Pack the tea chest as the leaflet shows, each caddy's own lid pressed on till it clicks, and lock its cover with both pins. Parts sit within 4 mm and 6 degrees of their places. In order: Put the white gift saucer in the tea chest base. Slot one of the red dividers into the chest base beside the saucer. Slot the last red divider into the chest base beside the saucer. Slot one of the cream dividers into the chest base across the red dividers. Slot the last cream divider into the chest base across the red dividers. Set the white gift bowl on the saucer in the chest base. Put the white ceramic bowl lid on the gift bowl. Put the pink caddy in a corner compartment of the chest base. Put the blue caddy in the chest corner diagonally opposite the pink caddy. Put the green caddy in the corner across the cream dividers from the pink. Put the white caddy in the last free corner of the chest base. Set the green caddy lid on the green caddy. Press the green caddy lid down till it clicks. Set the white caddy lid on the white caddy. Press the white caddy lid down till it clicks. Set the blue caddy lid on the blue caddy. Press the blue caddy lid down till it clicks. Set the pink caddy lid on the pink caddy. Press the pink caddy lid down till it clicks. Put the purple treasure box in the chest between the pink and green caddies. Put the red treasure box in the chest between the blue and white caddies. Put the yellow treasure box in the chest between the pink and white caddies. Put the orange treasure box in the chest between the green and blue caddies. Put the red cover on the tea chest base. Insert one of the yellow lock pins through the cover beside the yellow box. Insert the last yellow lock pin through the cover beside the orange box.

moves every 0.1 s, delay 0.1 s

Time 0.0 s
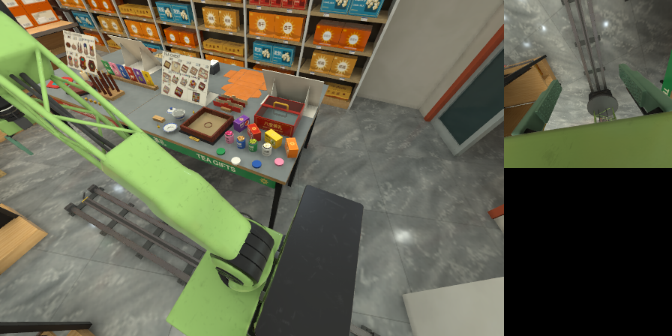C551 R287634391500600500543500590104e379518345 E435551

hold
R500503500
R500510500e500509500
R500518500e500518500
R500524500e500523500
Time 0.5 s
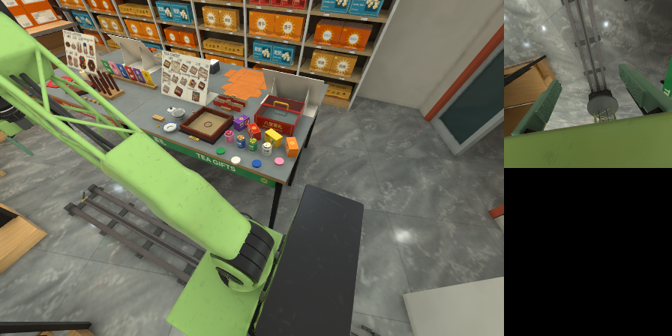C551 R287635391500600500543500590104e379518345 E435551

R500523500e500522500
R500521500e500521500
R500514500e501518499
R500506500
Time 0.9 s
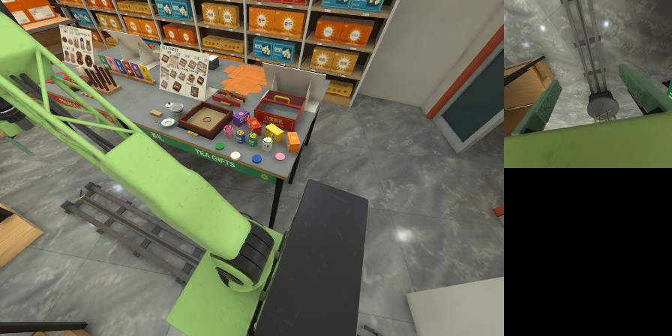C551 R287635391500600500543500590104e379518345 E435551

R500500500
hold
hold
hold
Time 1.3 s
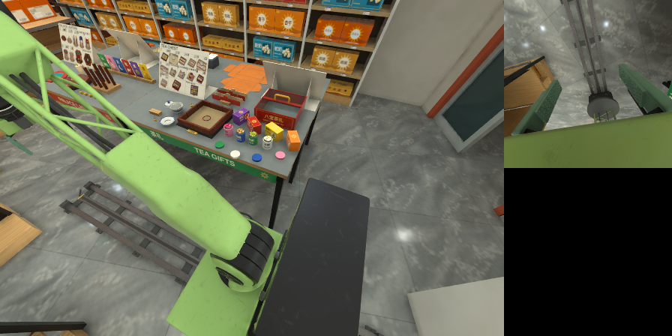C551 R287634391500600500543500590104e379518345 E435551

B500500499
B501500493
B503500483
B506500471
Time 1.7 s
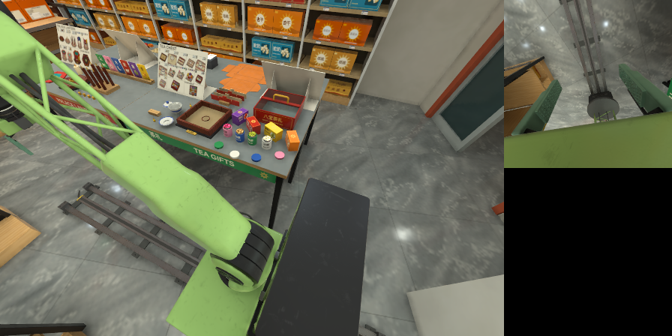C551 R287634391500600500543500590104e379518345 E435551

B508500460
B510501451
B512501442
B514501435
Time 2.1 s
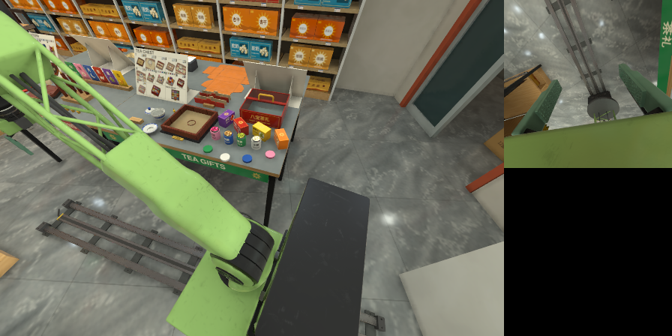C551 R287634391500600500543500590104e378518342 E435551

B515503428
B516504424
B516504421
B516505419
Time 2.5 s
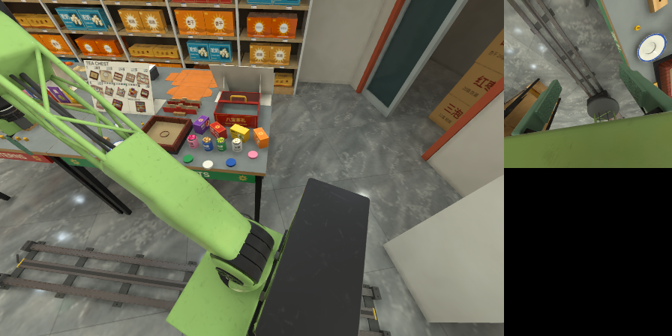C551 R287634391500600500543500590104e379518345 E435551

B516507419
B515508421
B514507425
B513507429
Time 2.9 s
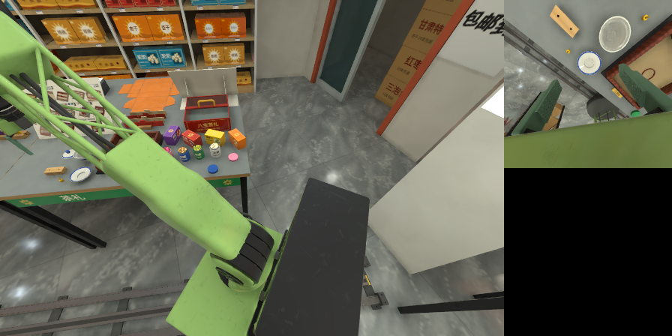C551 R287634391500600500543500590104e379518345 E435551

B511508435
B509508443
B507507452
B506505461
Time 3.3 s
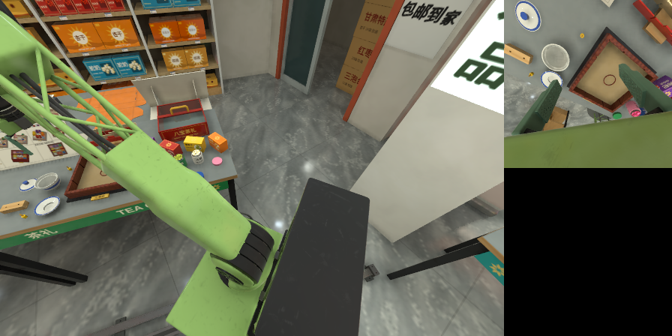C551 R287634391500600500543500590104e379518345 E435551

B505504472
B502503483
B501501493
hold
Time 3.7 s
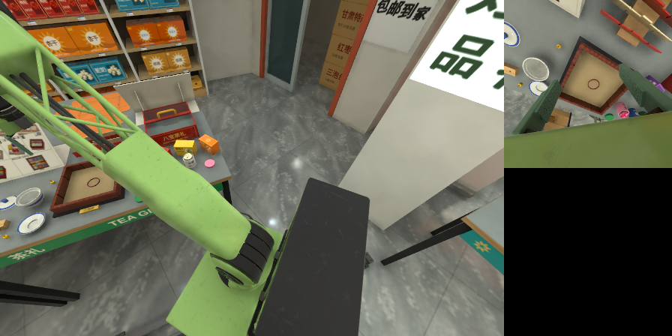C551 R287634391500600500543500590104e379518345 E435551

hold
hold
hold
hold
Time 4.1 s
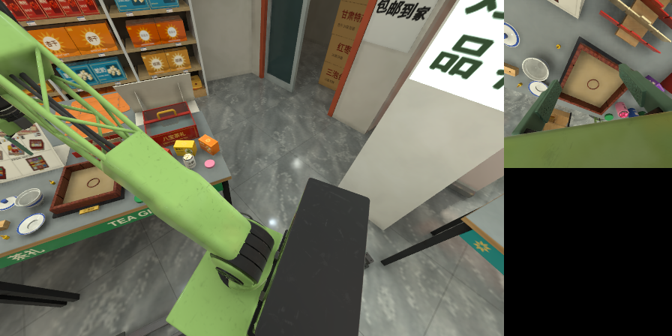C551 R287634391500600500543500590104e379518345 E435551

E510499
E534495
E568490
E601484
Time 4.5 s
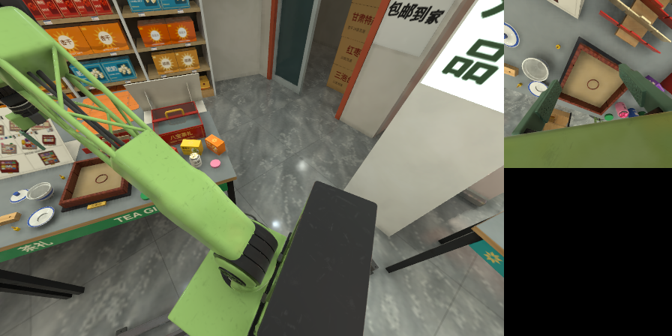C550 R307634414500600500553500585104e393518358 E442550

E624481
E631480
E621482
E595486
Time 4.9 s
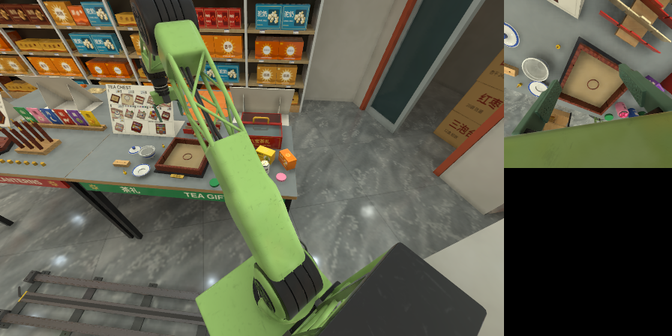C545 R425636486500600500588500547104e472520394 E472545

E559491
hold
hold
hold
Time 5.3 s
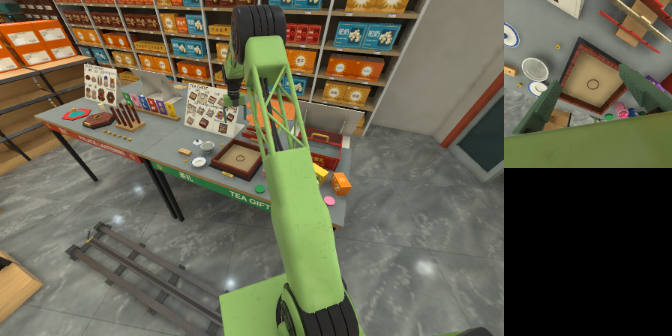C543 R478637496500600500596500528104e505520397 E484543

hold
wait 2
R493504495
R485510489
R474517482
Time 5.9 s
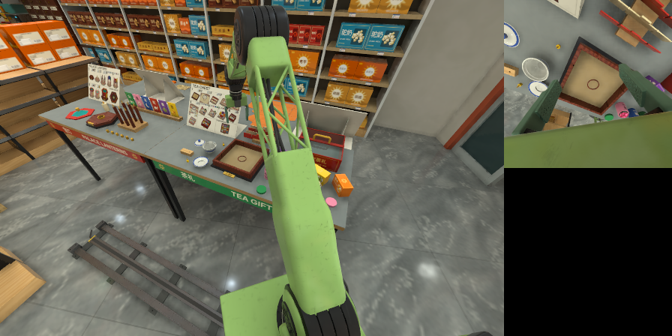C543 R477638494500600500596500528104e504520396 E484543

R467523475
R462526472
R461527471
R461527472
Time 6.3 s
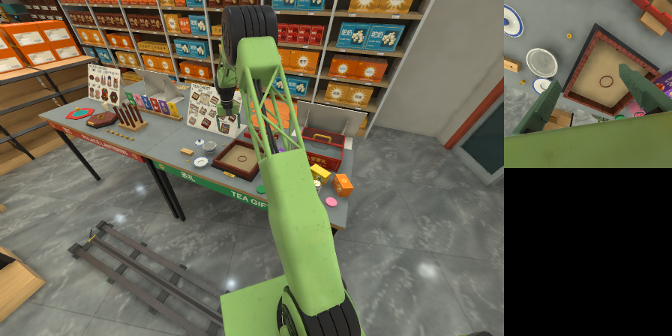C543 R463648484500600500596500528104e494521393 E484543

R461527471
R461527471
R461527471
R462527471
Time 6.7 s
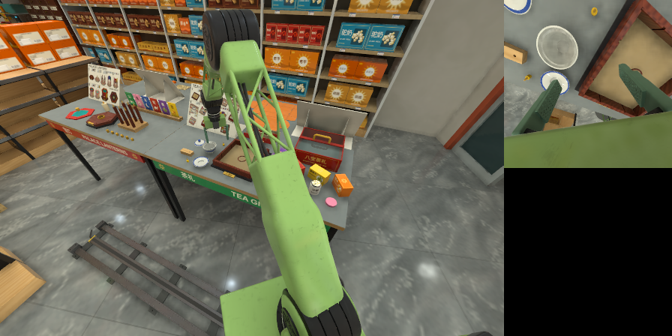C543 R447659471500600500596500528104e483523390 E484543

R462526472
R465524474
R469521477
R478515483
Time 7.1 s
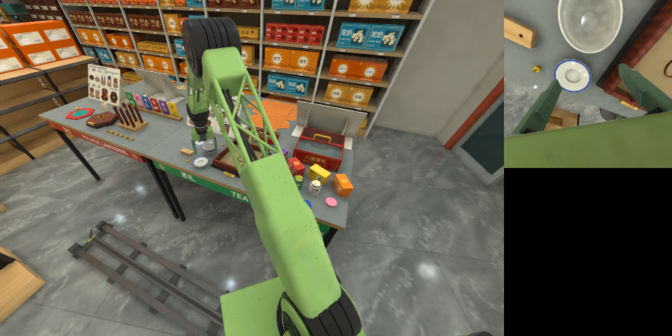C543 R431670460500600500596500528104e471527388 E484543

R486510490
R494504496
R498501499
R500500500
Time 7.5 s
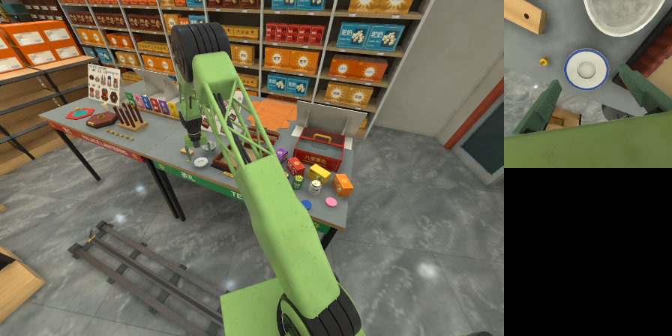C543 R426674456500600500596500528104e468528387 E484543

hold
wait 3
R499506500500501500500
R499513499
R499520499
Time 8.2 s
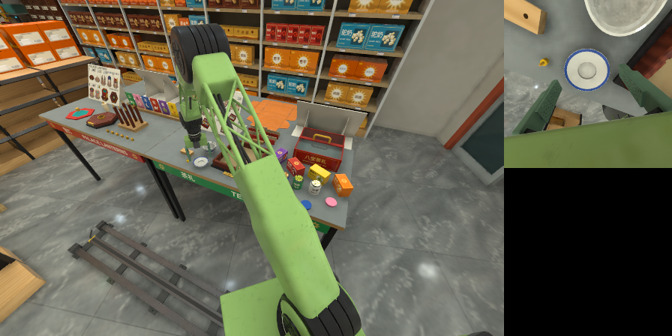C543 R426677456500600500596500527104e468530388 E484543

R499520499
R499516499
R500511500
R500505500
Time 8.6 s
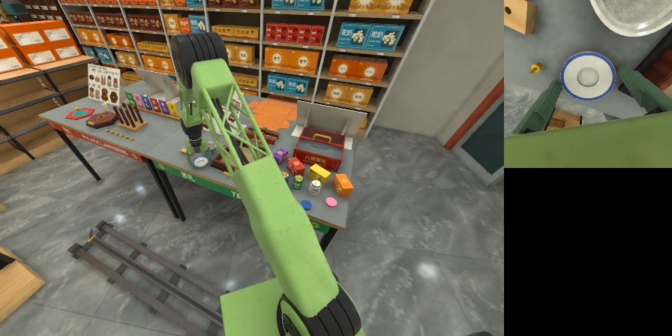C543 R425683456500600500596500527104e466534391 E484543

R500502500
hold
R500500500500500500480
hold
hold
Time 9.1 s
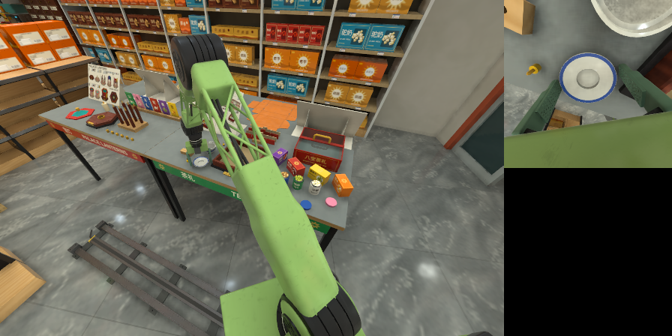C543 R425684456500600500596500527091e466534391 E484543

hold
hold
hold
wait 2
R500492500
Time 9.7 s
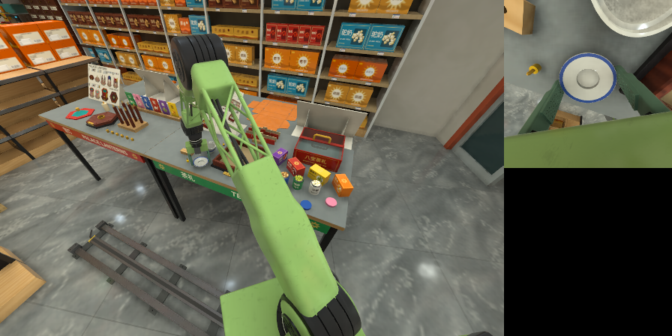C543 R425684456500600500596500527089e466534391 E484543

R501482500
R502467500
R506460501
R522466502
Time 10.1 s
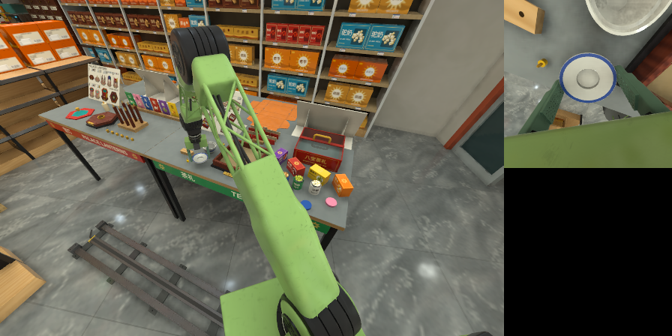C543 R427672456500600500596500527089e469527386 E484543

R539481504
R549493506
R550497506
R550499507
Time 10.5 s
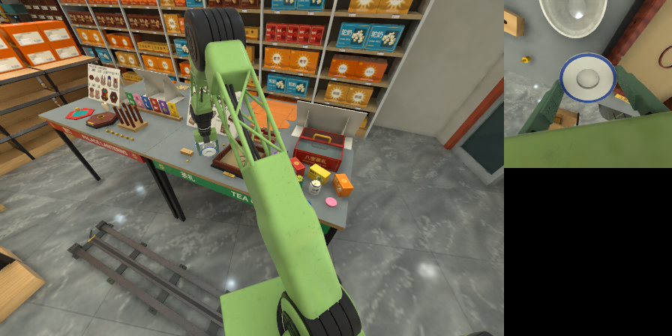C543 R445667458500600500596500527089e481520387 E484543

R551500507
R551501506
R551500506
R551499506
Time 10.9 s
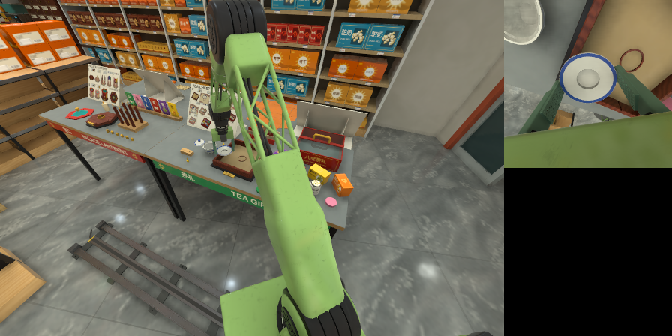C543 R467667461500600500596500527089e494517389 E484543

R550501506
R541509505
R529518504
R515519502
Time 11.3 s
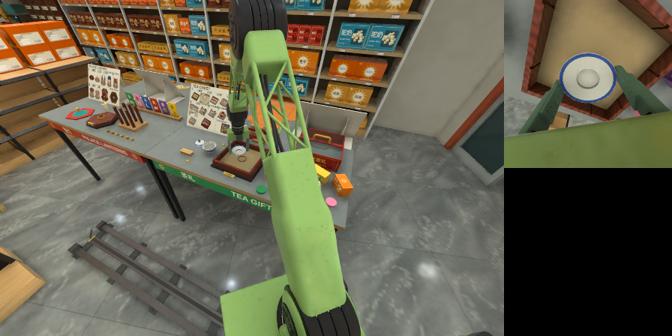C543 R484671463500600500596500527089e505517393 E484543

R506514501
hold
R500503500
hold
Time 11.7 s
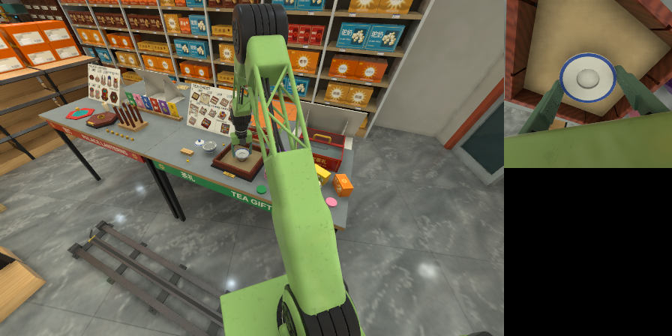C543 R486675463500600500596500527089e505520395 E484543

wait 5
R499502500
R499505500
R499506500
R500505500
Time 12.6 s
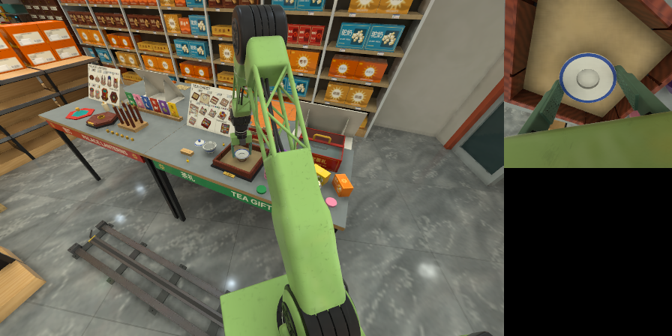C543 R486676463500600500596500527089e504521396 E484543

R500504500
R500505500
R500505500
R500505500
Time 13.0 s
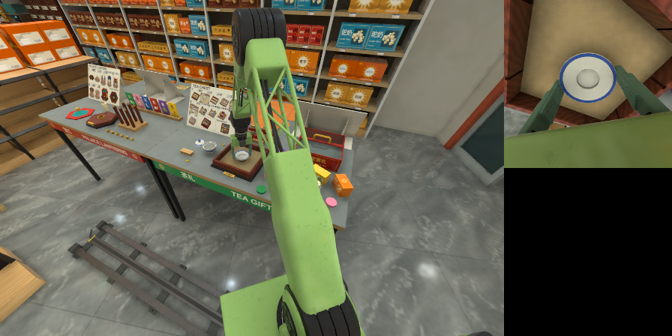C543 R486678463500600500596500527089e504522397 E484543

R500504500
R500503500
R500503500
R500503500
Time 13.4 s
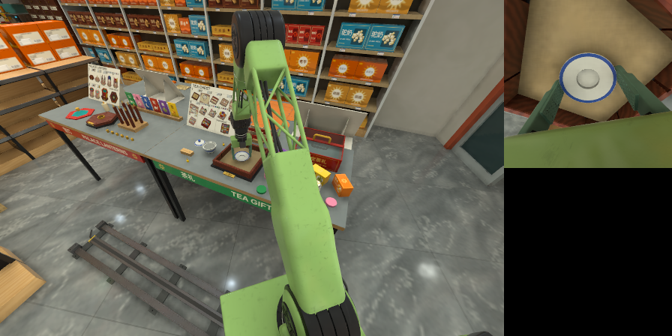C543 R485680463500600500596500527089e504523398 E484543

R500503500
hold
hold
R500500500
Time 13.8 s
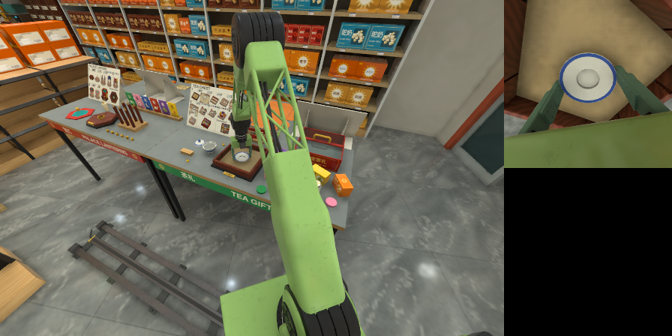C543 R486681463500600500596500527089e504523399 E484543

hold
hold
R500500500500499500510
hold
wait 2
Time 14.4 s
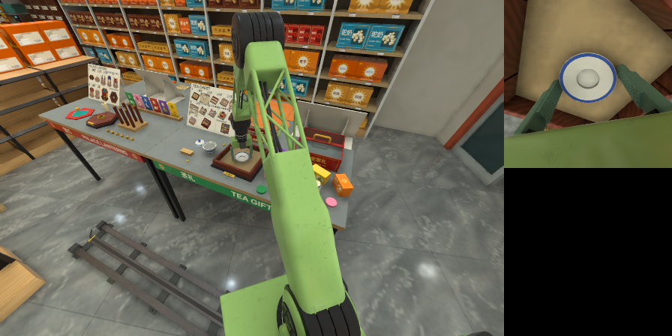C543 R486681463500600500596500528099e504523399 E484543

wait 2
R500491500
R500479500
R501463501500494500500
R503455506500487500460
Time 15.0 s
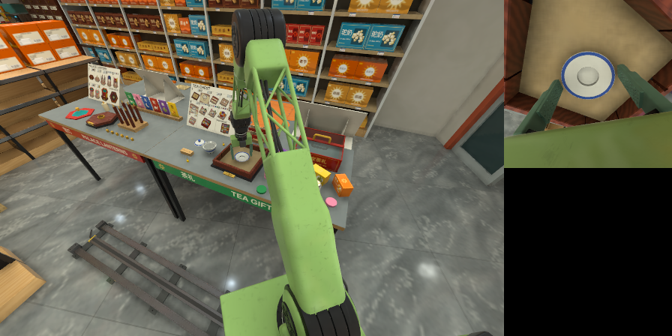C543 R486675463500600500596500529099e505518395 E484543

R512464520500482500460
R520480536500480500460
R526494547500481500460
R527498548500482500460
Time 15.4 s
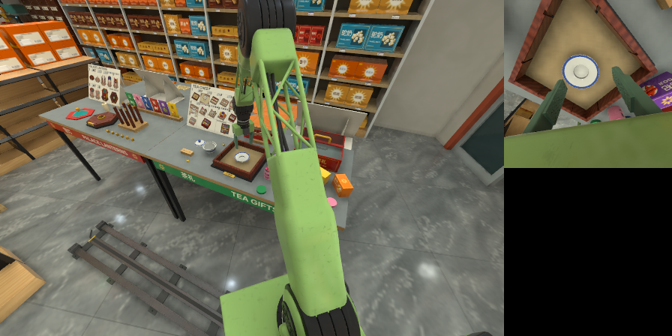C543 R491662474500600500585500553067e511518395 E484543

R528500549500482500460
R527502549500482500473
R527500549501482500500
R526501547501483500500
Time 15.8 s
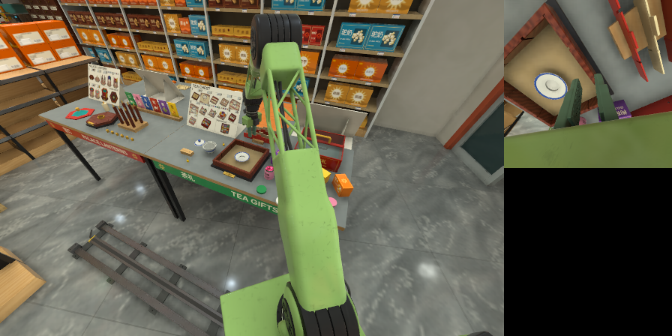C543 R503662495500600499568501574018e519529406 E484543

R523510541501483500500
R518518532501483500500
R510519518501487500500
R503515507501493500500
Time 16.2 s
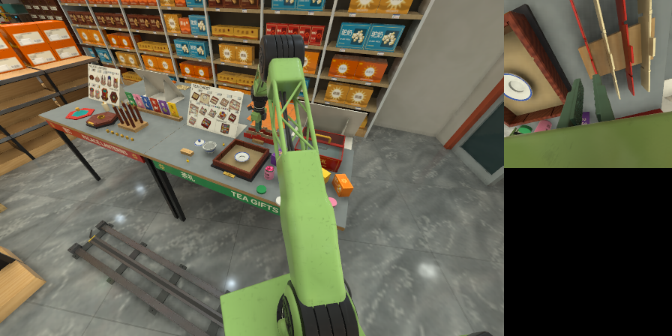C543 R512667510499600500547501588018e523540415 E484543

R500508501
R500504500500499499500
hold
R500499500500500500500
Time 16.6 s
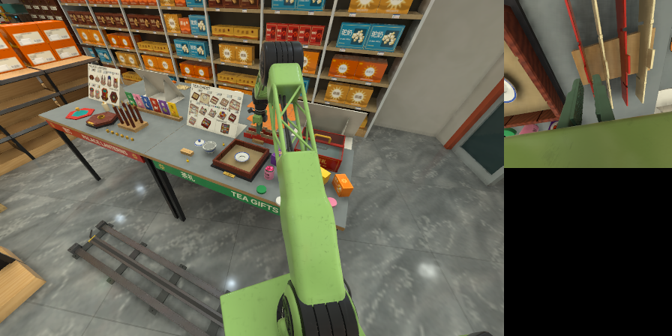C543 R512670511500600500543500590018e523542416 E484543

hold
R500500499
hold
hold
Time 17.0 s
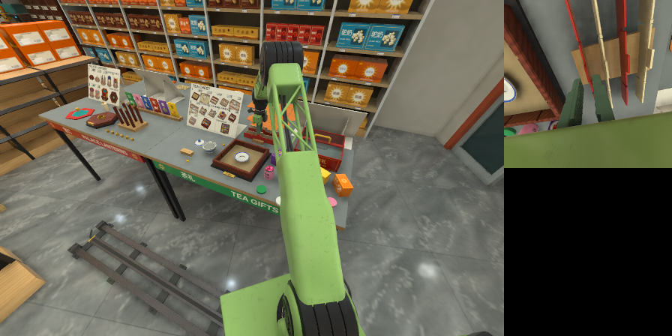C543 R512670511500600500544500590018e523541416 E484543

hold
R499508500
R498516500
R499523500
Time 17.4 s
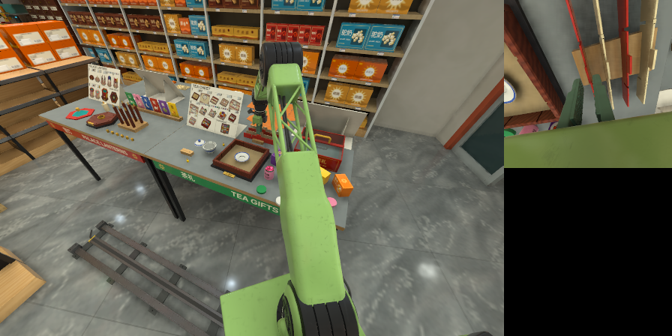C543 R512673511500600500544500590018e523543417 E484543

R500522500
R500519500
R499513500
R500506500
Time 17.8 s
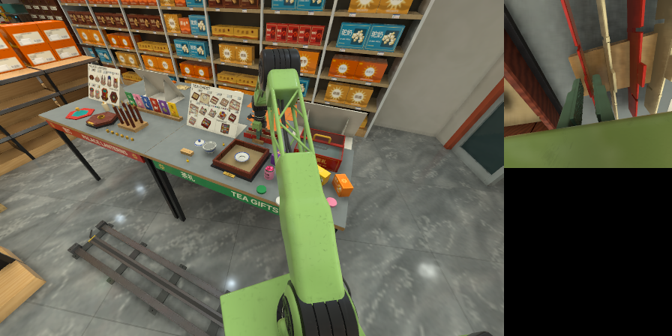C543 R512681511500600500544500590018e522548420 E484543

hold
R500500500
R500499500500500500482
hold
R500500500
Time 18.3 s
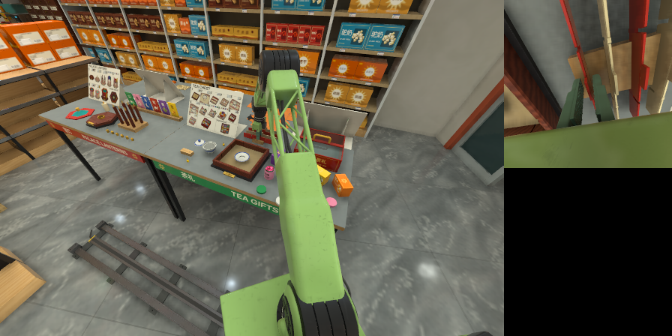C543 R512681511500600500544500590015e522548420 E484543

hold
hold
hold
hold
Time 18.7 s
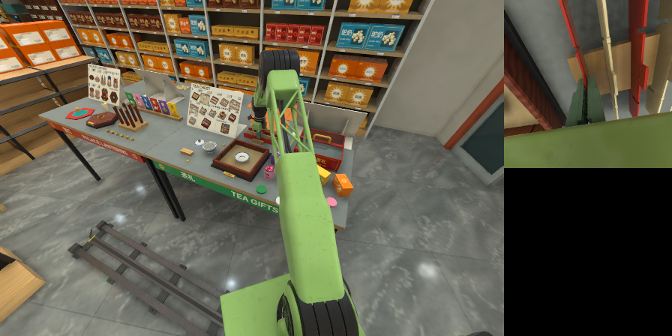C543 R512681511500600500544500590003e522548420 E484543

hold
R500492500
R499483499
R496471493500501500500
R492467485499501499500
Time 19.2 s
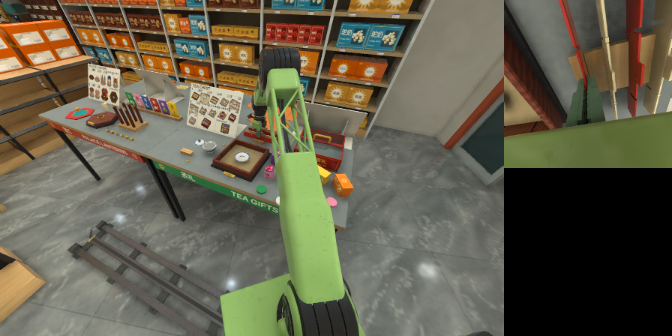C543 R511675510500600500544500590003e522543417 E484543

R485473471
R478484461499501499500
R476489456
R476489455499501499500
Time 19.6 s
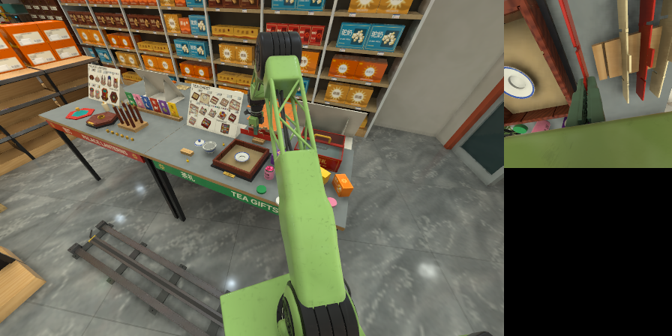C543 R504667498501600500545500589003e517530407 E484543

R476489455499501499500
R476492457499501499500
R481501466499501499500
R487511476
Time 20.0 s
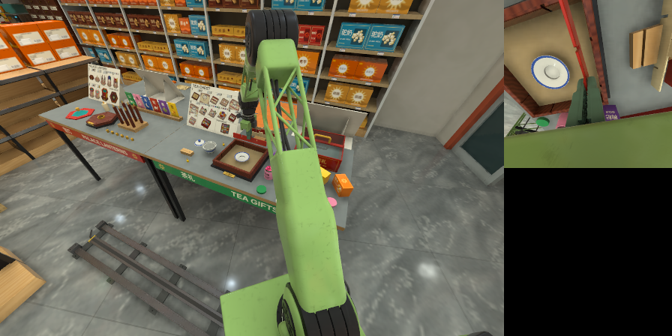C543 R494663479503600499546499589003e510520397 E484543

R494516488
R498513496
R500508500
hold
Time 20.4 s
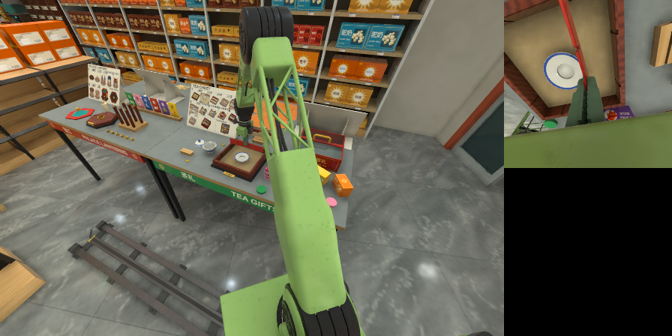C543 R492669474503600498547500588003e509522398 E484543

hold
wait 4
R500501500
R501503500
R501505500
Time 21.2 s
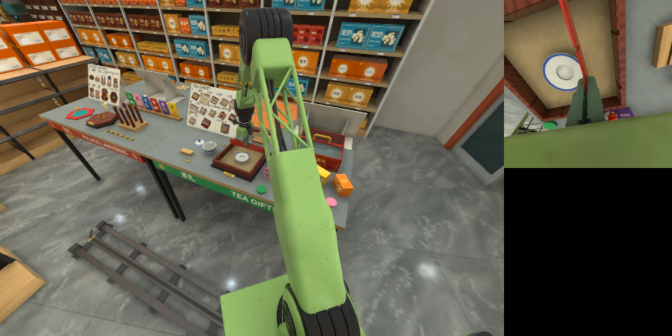C543 R492669475503600498547500588003e509522399 E484543

R500505500
R499505501
R499504501
R499503501500500501500
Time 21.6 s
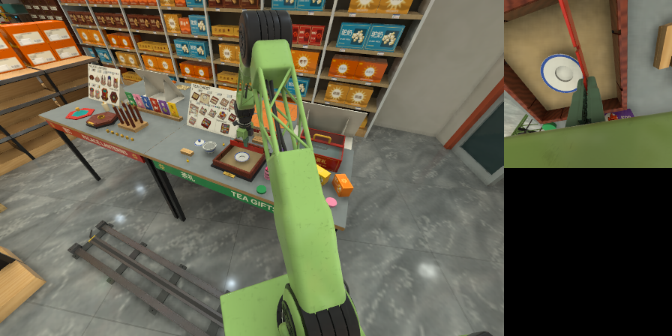C543 R492671475503600498547500588003e508523400 E484543

R499504500501500502500
R500505500501500502500
R500506500
R500506500
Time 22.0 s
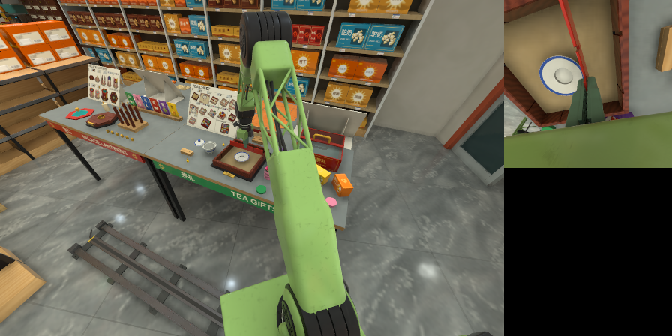C543 R492673475501600499547500589003e509524400 E484543

R500506500
R500506500
R500505500
R500505500
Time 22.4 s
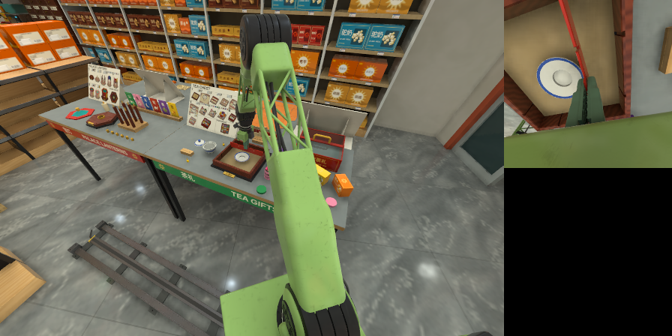C543 R492676475501600499547500589003e509525401 E484543

R500505500
R500506500
R500506500
R500505500
